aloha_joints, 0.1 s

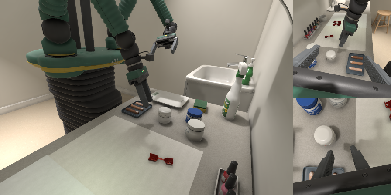R joints 31 39 46 130 81 -25 87, 484 -128 107, 38 5 -92, 16 -99 1, 42. L joints 24 23 1 122 63 73 18, 432 114 280, 15 -86 -48, -97 -3 -26, 110. Torso joints 618. Camera 730 -629 379, -41 81 -41, 88 47 4
[0.421, 0.397, 0.017, 2.136, 1.094, 1.281, 0.319, 1.00, 0.547, 0.675, 0.806, 2.267, 1.411, -0.432, 1.526, 0.38, 0.618]

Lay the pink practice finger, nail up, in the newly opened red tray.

[0.421, 0.398, 0.017, 2.136, 1.095, 1.280, 0.319, 1.00, 0.471, 0.684, 0.876, 2.386, 1.215, -0.572, 1.915, 0.38, 0.618]
